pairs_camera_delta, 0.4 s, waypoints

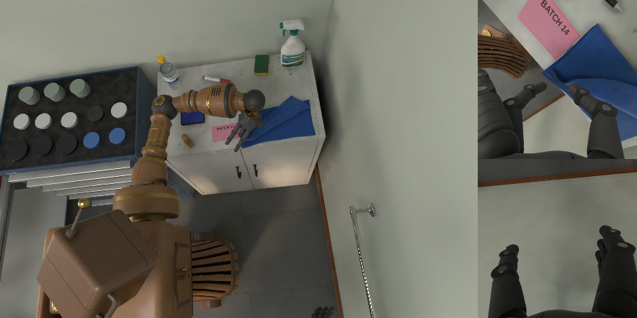R 313 606 1086, 57 22 79, -8 -94 32, 126, tips 0 -75 145, 23 74 147, 0 74 147, -23 74 147. L 37 -117 1289, -7 36 93, 66 -69 31, 35, tips 0 27 145, 23 -103 129, 0 -25 146, -23 -103 129. Camera 1275, -12 -31 -94

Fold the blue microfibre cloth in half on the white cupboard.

R: position x=+0 y=+0 z=+0 rotation rx=-0.1 ry=+0.0 rz=+0.0 | L: position x=+84 y=-86 z=-8 rotation rx=+0.8 ry=+6.7 rz=-24.5 grip=-1 thumb thumb_x=+0 thumb_y=+0 thumb_z=+0 index index_x=+0 index_y=+0 index_z=-1 middle middle_x=+0 middle_y=+0 middle_z=+0 ring ring_x=+0 ring_y=+0 ring_z=-1
